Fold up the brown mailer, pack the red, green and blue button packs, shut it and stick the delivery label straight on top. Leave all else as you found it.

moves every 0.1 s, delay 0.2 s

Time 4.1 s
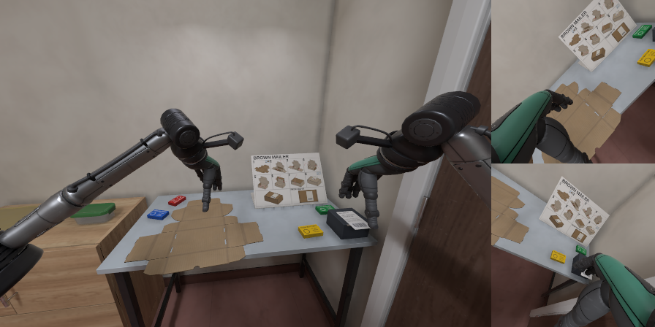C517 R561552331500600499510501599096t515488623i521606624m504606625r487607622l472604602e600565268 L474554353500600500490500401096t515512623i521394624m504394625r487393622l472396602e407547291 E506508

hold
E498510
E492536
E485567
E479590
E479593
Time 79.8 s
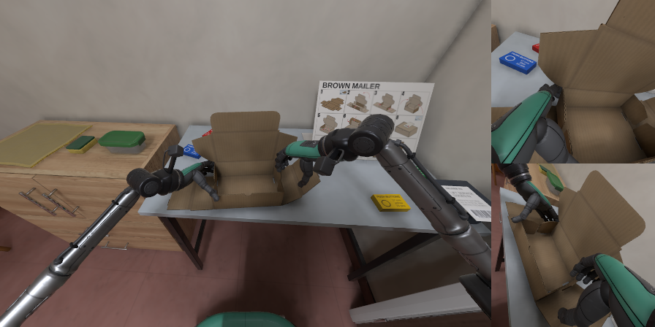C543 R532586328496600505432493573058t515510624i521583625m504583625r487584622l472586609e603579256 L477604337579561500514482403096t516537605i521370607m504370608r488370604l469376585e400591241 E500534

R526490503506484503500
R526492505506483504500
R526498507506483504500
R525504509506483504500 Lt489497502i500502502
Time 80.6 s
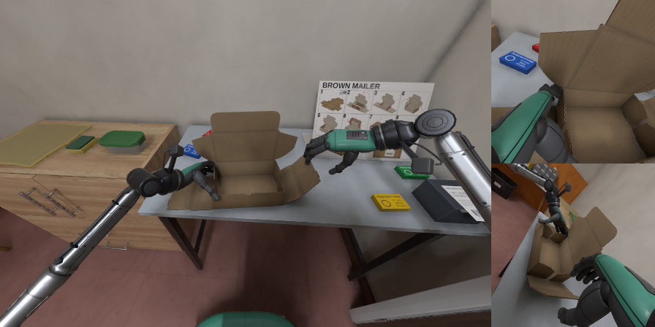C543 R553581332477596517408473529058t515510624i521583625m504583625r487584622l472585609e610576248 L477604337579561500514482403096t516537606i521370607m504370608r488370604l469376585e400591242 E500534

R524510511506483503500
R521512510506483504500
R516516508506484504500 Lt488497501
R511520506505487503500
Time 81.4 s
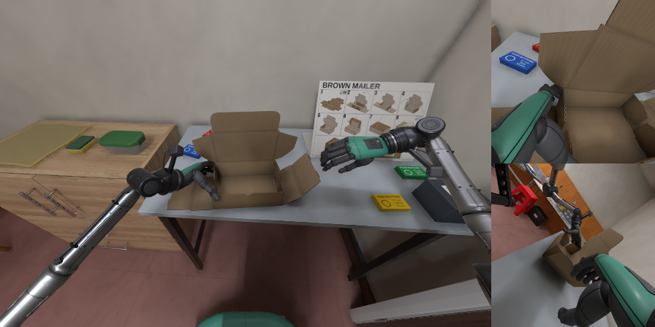C543 R568592339459589519409461483058t515510624i521583625m504583625r487584622l472585609e604576258 L477604337579561500514482403096t516537606i521370607m504370608r488370604l469376585e400591241 E500534

Lt488496501i501502501
hold
Lt488496501
Lt488496502
R500500500
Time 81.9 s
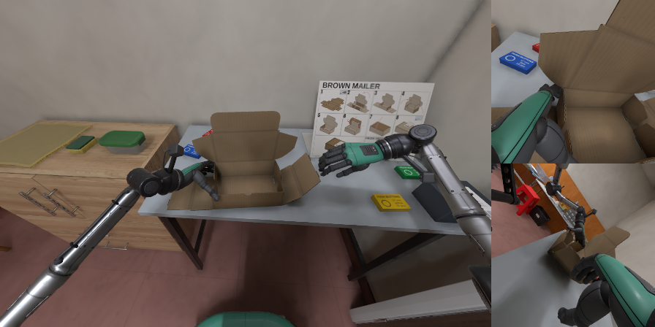C543 R568597339459589519409462483058t515510624i521583625m504583625r487584622l472585609e603577258 L477604337579561500514482403096t515537606i521370607m504370608r488370604l469376585e400591242 E500534

R500499500
hold
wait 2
R484499501500499503500
R467497502501499505500
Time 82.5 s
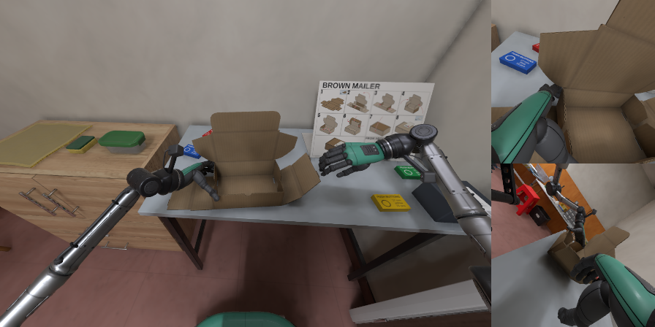C543 R568596339459589519409462483058t515510624i521583625m504583625r487584622l472585609e604577258 L477604337579561500514482403096t515537606i521370607m504370608r488370604l469376585e400591242 E500534

R457487501504499503500
R454477499507500498500 Li500501501
R450477499509500496500
R447484501510500496500
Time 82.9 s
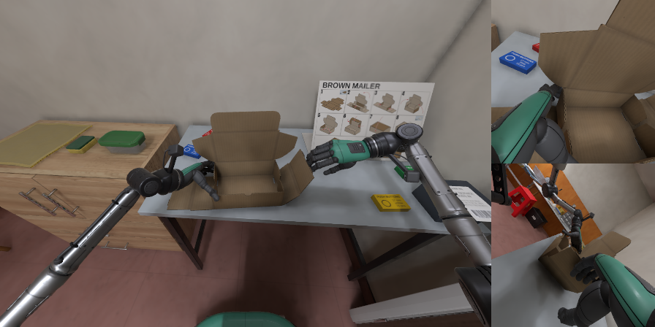C543 R555592339456587522411459481058t515510624i521583625m504583625r487584622l472585609e601580258 L477604337579561500514482403096t515537606i521370607m504370608r488370604l469376585e400591242 E500534

R447495503511501497500
R450504503511501497500
R459515502510501496500e491509498
R468521502510502494500t500502500i500499501m500499500r500498500l500498500
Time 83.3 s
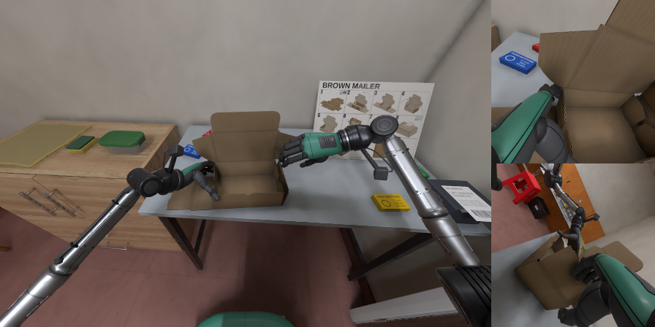C543 R533587340461585535408468476058t515510624i521583625m504583625r487584622l472585609e596583259 L477604337579561500514482403096t515536606i521370607m504370608r488370604l469376585e400591242 E500534

R480524503511503493500t500505500i500498501m500498500 Lt488496502
R488523503511504494500t500510499i500496500m500497499r500497500l500497500 Li501502502
R495521503510504494500t501516498i500491499m500495499
R499518504509504494500t501515498i500491499m500494499r500493500l500493500
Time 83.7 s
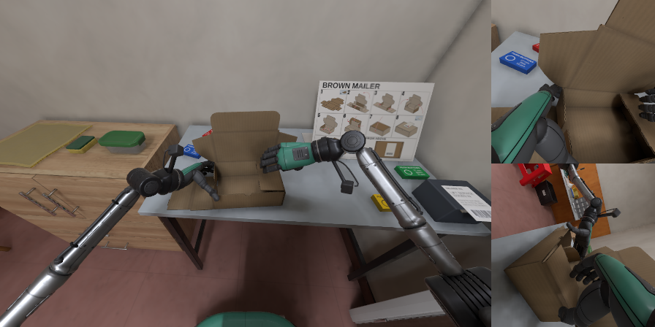C543 R522595342470582549405480475053t515513624i521580626m504582625r488582622l472584609e593587258 L477603337579561500514482403096t515536606i521370607m504370608r488370604l469376585e400591242 E500534

R501516503508504494500t502515498i500491499r500493500
R501515502507504495500t502512498i500494499
R500515502506504495500i500494499m500496500r500494500l500495500
R499515503504505494500t502510499 Li501503501
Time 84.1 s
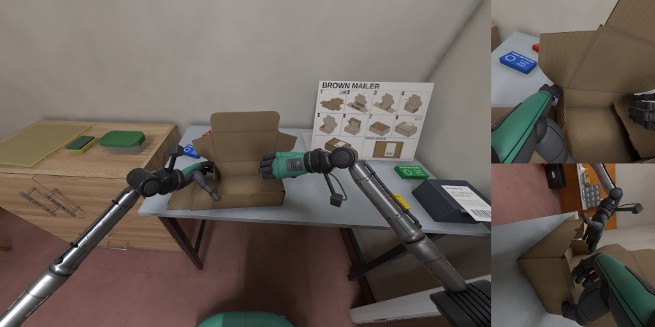C543 R522602343480577561403491479038t514522624i521573625m504576624r488575622l472577609e594589253 L477603337579561500515482403096t515536606i521369607m504370608r488370604l469376585e400591242 E500534

R499515503t502510499i500496500m500497500
R500514503t502513498i500496500m500498500
R501511502t503522493i500492498m500496499 Li501502502
R501507501t503525492i500490498m500495499 Li501502502
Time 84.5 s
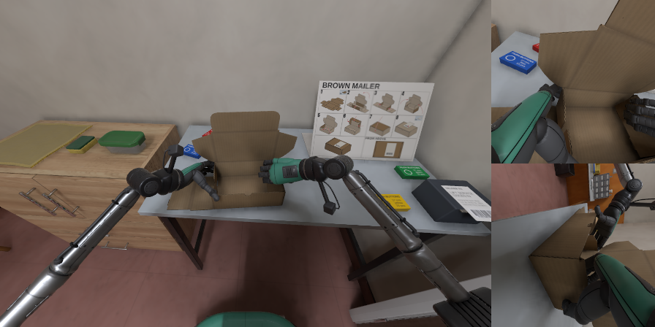C543 R522607344488574566401498484031t514525623i520569624m504572624r488570622l472573609e594590251 L477603337579561500514482403096t515536606i521371607m504370608r488370604l469376585e400591242 E500534

R501504501499500499500t504526490i500490497m500495498 Lt488496501
R500503500499500498500t505524491i500492498m500497499
R499502500499499497500t506523491i500492497m500498499
R499502499499499496500t507527489i500485496m500492499r500495500l500495500
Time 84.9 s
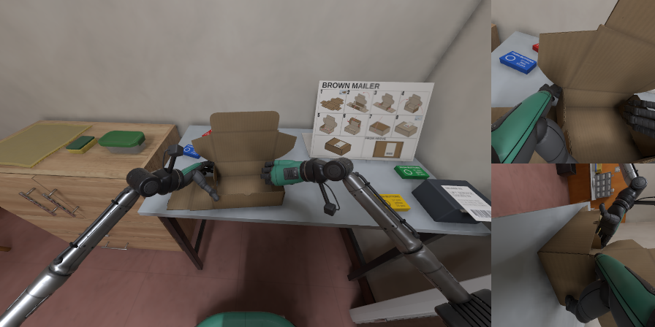C543 R524609345489574566401499485017t513533621i521563623m504567623r488570622l472573609e594590250 L477603337579561500515482403096t515537606i521370607m504370608r488370604l469376585e400591242 E500534

R500502499i499484495r500493500l500492500 Lt489496502
R500501499t507526489i499483495m500493500r500492500l500492500
R500501499499500503500t507527488i499481494m500494500r500493500l501493500 Li502502502
R501501500499500506500t507527488i500481493m500494499
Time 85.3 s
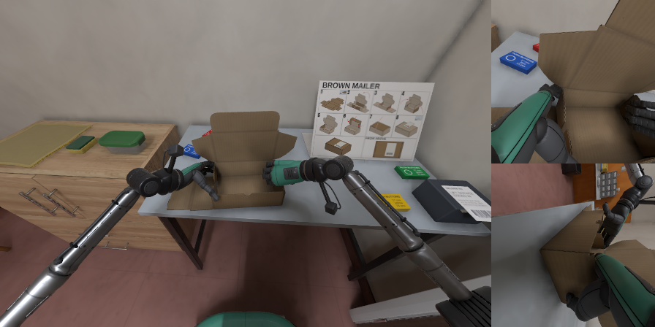C543 R525609345492574566401503484010t513537621i521562624m504561622r488565622l472567609e595589251 L477603337579561500515482403096t515537606i521370607m504370608r488370604l469376585e400591242 E500534

R503501500499500509500t507528487i499480493m500493498r500496500l500496500
R503501500499500511500t508529487i499479492m500492497r500497500l500497500
R503500501499500512500m500491496r500497500l500497500
R502500501499500512500i498478491m501489496r501493497
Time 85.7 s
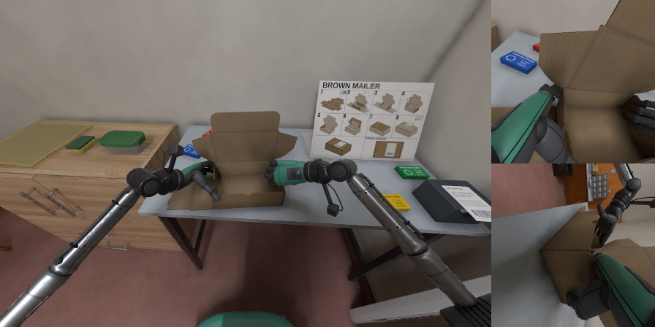C543 R525609344485574566401494484008t512538621i521561625m504560624r487560622l472561609e595590249 L477603337579561500515482403096t515537606i522370607m504370608r488370604l469376585e400591242 E500534

R502500501499500512500t509528486m501489495r501492497l500497499 Lt489496502
R502500501499500511500
R502500502499500507500t510529486i501481492l501495499 Li500502501
R502500502
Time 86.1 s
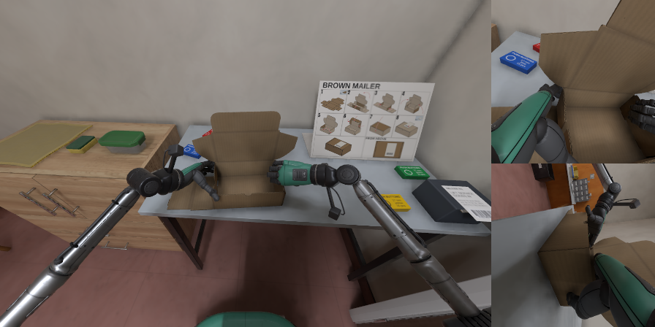C543 R526608344472571565404477484007t512538622i518559624m505560624r488560623l472562610e595592245 L477603337579561500515482403096t515537606i522370607m504370608r488370604l469376585e401591242 E500534

R502500502500501502500
hold
Rt511529486m500489494l499493498
hold
R502501502500500501500t511526488i501484493
R501503502501500496500t511520493i501488496m500491496r500492497l500494499
R500505502501501491500t510515495i501490497m500493496r500493497 Li500501501
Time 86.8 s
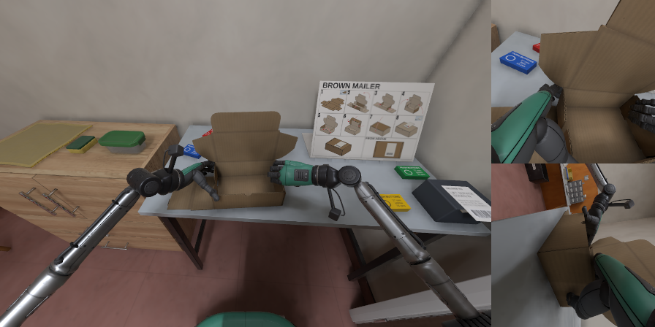C543 R526608344470570564405474484007t512538622i519559625m504560624r488561623l472563610e594592244 L477603337579561500514482403096t515536606i521371607m504370608r488370604l469376585e401591242 E500534

R500508502501501487500t510512496i501492497l499495499
R500511502500501486500t509510497i501492497m500494496r501495498
R500514501499501490500t507509498i501493498m500495497l499499500 Lt489496502
R501514501t504507499i500495499r500498499
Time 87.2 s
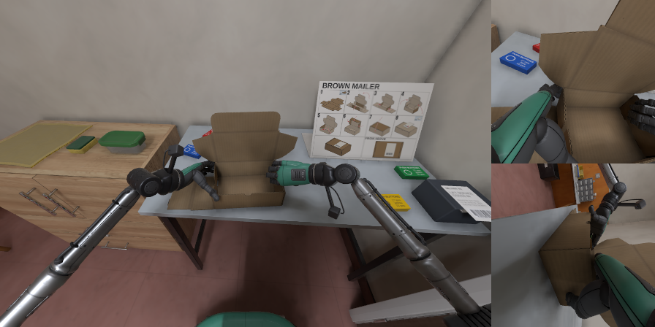C543 R525609345479572566402486484008t514537622i520559625m504559624r487559622l472559610e595591247 L477604338579561500514482403096t515536606i521370607m504370608r488370604l469376585e401591242 E500534

R502515501t499509497m500501502r500499500l501500500
R502516501t499508497i500497499 Li500502502
R502517501
R501517501t501507498
